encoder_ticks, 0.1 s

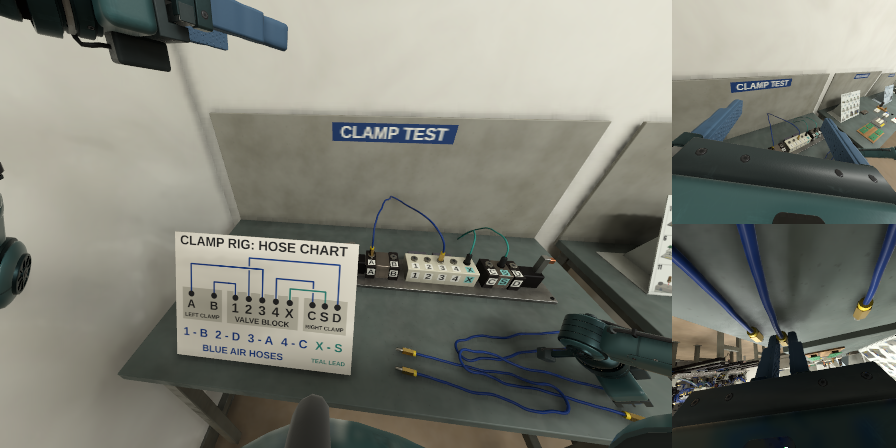R joints 13 86 -55 101 41 -84 -36, 235 -619 28, -26 -67 -70, 94 -35 -1, 13. L joints 83 32 -26 120 -111 78 28, 441 66 602, 67 -72 -18, -74 -68 -3, 110. Torso joints 454. Base. Camera 117 -8 578, 81 -7 -58, -9 -100 0
2192,3021,1418,3199,2515,1087,1634,13,2987,2414,1750,3409,790,2938,2364,110,454,0,0,2048

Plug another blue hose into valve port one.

2205,3061,1436,3263,2529,1061,1676,0,2987,2414,1750,3409,790,2938,2364,110,454,0,0,2048
